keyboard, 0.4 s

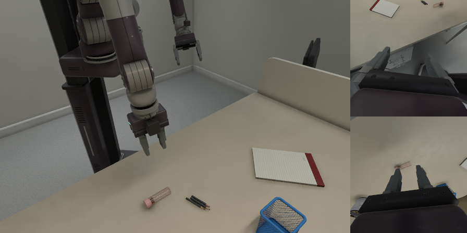R -73 431 483, 9 100 3, 90 -9 43, 40. L 55 369 1008, 17 66 -73, -99 14 -10, 94. Camera 604, -2 56 83, 100 3 0

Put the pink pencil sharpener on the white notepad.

R> d18 f20 w5 k1 q28 j8
